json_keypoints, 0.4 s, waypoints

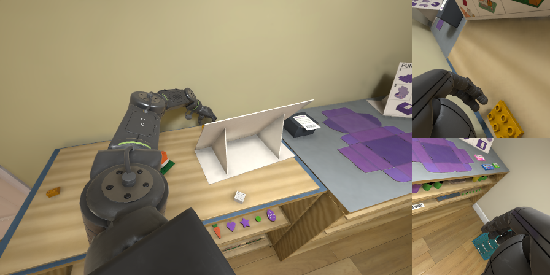R 503 -348 337, 0 0 -100, 100 0 0, 81, tips 13 -10 103, 18 89 104, 3 90 105, -11 90 102, -24 88 86. L 506 643 42, 13 21 -97, -87 49 -1, 50, tips 12 -8 104, 20 -70 105, 5 -70 105, -8 -34 55, -18 -33 50. Base. Head 55 42. Camera 101 69 571, 43 61 -67, 82 -58 0
{"right": {"points": [502.6, -348.2, 457.1, 452.8, -348.3, 337.0, 553.4, -348.3, 337.3], "thumb": [12.5, -10.4, 103.3], "index": [17.7, 89.0, 104.3], "middle": [3.3, 89.6, 105.3], "ring": [-10.5, 89.9, 102.2], "little": [-23.7, 87.8, 85.8]}, "left": {"points": [490.2, 617.0, 157.8, 475.3, 659.8, 41.4, 535.8, 625.4, 41.7], "thumb": [12.3, -8.0, 104.1], "index": [20.4, -70.0, 105.3], "middle": [5.4, -70.5, 105.3], "ring": [-8.3, -33.9, 55.1], "little": [-18.0, -33.1, 50.1]}, "base": [0.0, 0.0, 0.000], "head": [0.957, 0.733]}

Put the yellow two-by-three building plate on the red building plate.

{"right": {"points": [502.4, -348.3, 457.2, 452.5, -348.4, 337.0, 553.1, -348.4, 337.4]}, "left": {"points": [489.7, 617.4, 155.3, 474.7, 660.6, 39.1, 535.2, 626.5, 39.3], "thumb": [12.3, -7.8, 104.1], "index": [20.4, -70.2, 105.3], "middle": [5.3, -71.0, 105.4], "ring": [-8.2, -33.8, 54.7], "little": [-17.8, -33.1, 50.1]}, "base": [-0.1, 0.1, 0.000]}
